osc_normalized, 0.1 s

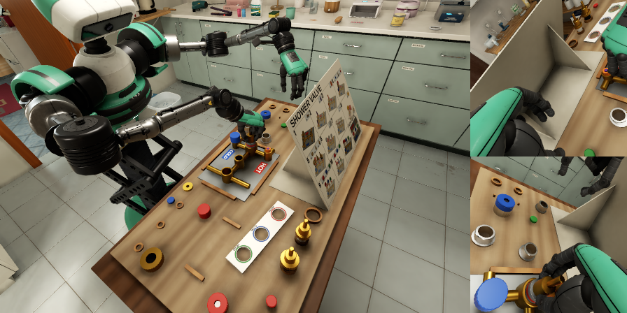R 539 46 94, 0 1 -100, 72 70 0, 17, tips 15 30 124, 25 63 126, 7 61 125, -10 43 56, -22 41 51. L 633 221 186, 0 -1 -100, -71 71 0, 47, tips 15 -16 125, 24 -78 125, 6 -78 125, -10 -40 66, -21 -39 60. Base. Camera 738 -545 604, -30 66 -69, 94 34 -8

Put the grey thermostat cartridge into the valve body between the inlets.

[-0.002, 0.001, -0.022, 0.000, 0.000, 0.000, 0.96, 0.000, 0.000, 0.000, 0.000, 0.000, 0.000, 0.000, 0.000, 0.000, 0.000, 0.000, 0.000, 0.000, 0.000, 0.000, 0.000, 0.000, 0.000, 0.000, 0.000, 0.000, 0.02, 0.000, 0.000, 0.000, 0.000, 0.000, 0.000, 0.000, 0.000, 0.000, 0.000, 0.000, 0.000, 0.000, 0.000, 0.000, 0.000, 0.000, 0.000]
